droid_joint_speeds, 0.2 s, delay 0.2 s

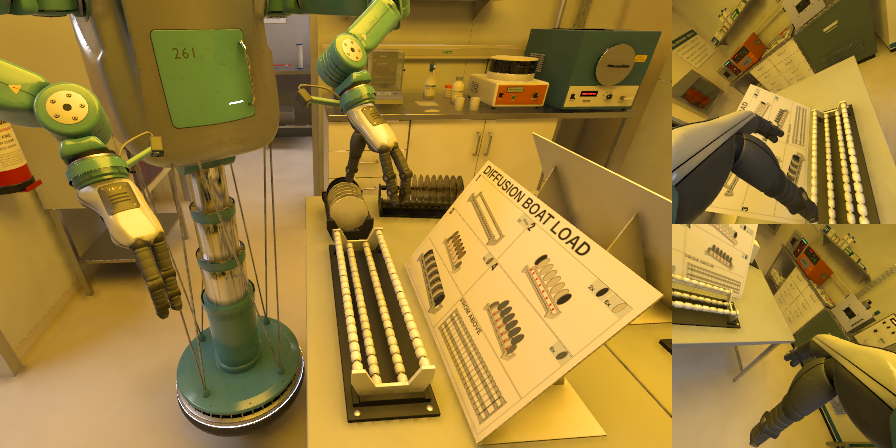R joints 85 55 -113 106 36 -48 78, 488 -275 212, 0 0 -100, 100 0 0, 96, tips 15 -12 123, 21 106 124, 4 106 125. L joints 92 25 -114 96 48 -60 90, 528 96 257, 0 0 -100, -100 0 0, 96, tips 15 12 123, 21 -106 124, 4 -106 125. Torso joints 519. Base. Camera 931 -343 517, -65 57 -50, 66 75 1

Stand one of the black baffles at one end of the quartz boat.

[0.00, -0.01, 0.00, -0.02, 0.01, 0.00, -0.01, 0.00, 0.000, 0.000, 0.000, 0.000, 0.000, 0.000, 0.000, 0.000, 0.000, 0.00, 0.00, 0.00, -0.02, 0.01, 0.01, -0.01, 0.00, 0.000, 0.000, 0.000, 0.000, 0.000, 0.000, 0.000, 0.000, 0.000, 0.000, 0.104, 0.005, 0.22]
